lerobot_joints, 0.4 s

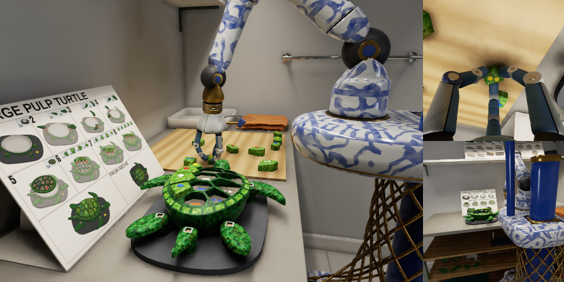R joints 5 43 10 117 -33 20 -39, 470 10 833, 5 -7 -100, 29 95 -5, 21, tips 0 -19 146, 16 9 145, -16 10 146. Torso joints 591. Base. Camera 272 847 1149, 22 -93 -29, -97 -23 -1
{"j1.pos": 4.7, "j2.pos": 43.1, "j3.pos": 10.2, "j4.pos": 117.4, "j5.pos": -32.9, "j6.pos": 20.4, "j7.pos": -39.5, "grip.pos": 15, "thumb_x.pos": 0.0, "thumb_y.pos": -18.8, "thumb_z.pos": 146.1, "index_x.pos": 15.5, "index_y.pos": 8.9, "index_z.pos": 145.2, "middle_x.pos": -15.9, "middle_y.pos": 9.8, "middle_z.pos": 146.1, "t1.pos": 591.3, "forward.pos": 0.0, "left.pos": 0.0, "turn_left.pos": 0.0}

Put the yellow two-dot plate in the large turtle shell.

{"j1.pos": 8.8, "j2.pos": 36.8, "j3.pos": 15.9, "j4.pos": 119.1, "j5.pos": -31.6, "j6.pos": 25.9, "j7.pos": -45.9, "grip.pos": 4, "thumb_x.pos": 0.0, "thumb_y.pos": -13.8, "thumb_z.pos": 144.4, "index_x.pos": 11.0, "index_y.pos": 6.4, "index_z.pos": 143.8, "middle_x.pos": -9.4, "middle_y.pos": 5.3, "middle_z.pos": 143.1, "t1.pos": 591.3, "forward.pos": 0.0, "left.pos": 0.0, "turn_left.pos": 0.0}
